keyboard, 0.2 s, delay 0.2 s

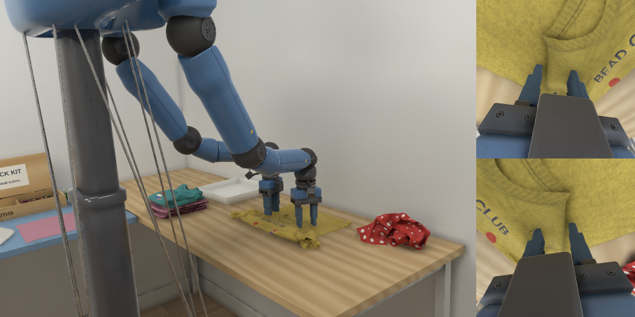R 196 539 1439, -2 100 -1, 97 2 24, 41. L 89 538 1593, -2 100 -2, -59 -3 -80, 42. Base. Camera 1368, -1 20 98, 100 7 0

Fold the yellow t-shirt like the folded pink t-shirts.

-
